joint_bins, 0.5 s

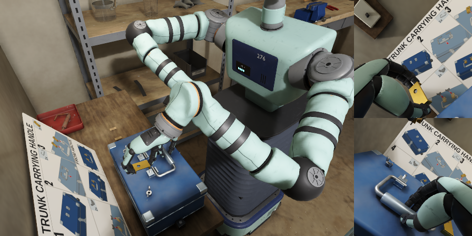R joints 102 36 -99 119 61 -95 159, 487 15 127, 21 21 -96, 98 -10 19, 12, tips 13 28 104, 18 52 105, 3 53 105. L joints 70 39 -34 103 70 -111 87, 609 103 247, 17 -5 -99, -98 7 -17, 35, tips 13 -14 105, 20 -62 105, 6 -62 105. Torso joints 191. Base. Camera 729 442 690, -42 -63 -65, -82 57 -2

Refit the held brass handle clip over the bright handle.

128 128 128 128 128 128 128 71 126 112 131 129 141 131 128 136 130 128 128 128 128 128 128 128 63 128 128 128 128 128 128 128 128 128 128 128 128 128
